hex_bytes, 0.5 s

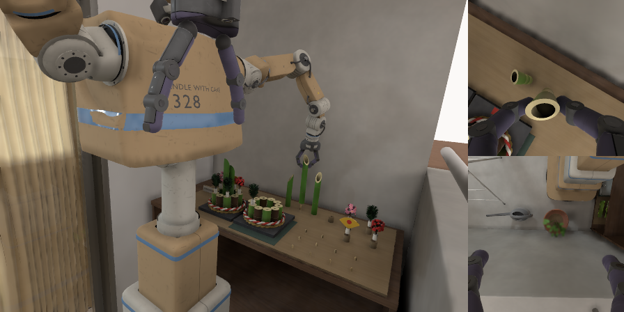R -34 25 310, 0 100 0, 59 0 81, 126, tips 0 -74 146, 0 74 147. L 370 312 1204, 1 94 34, 100 0 -4, 21, tips 0 18 145, 0 -19 146. Base. Camera 560, 1 23 97, 100 -5 0

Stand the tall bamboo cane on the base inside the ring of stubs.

80080080080080080000080080080080080080085578D65B9667FB447F35800800800800800800800800800
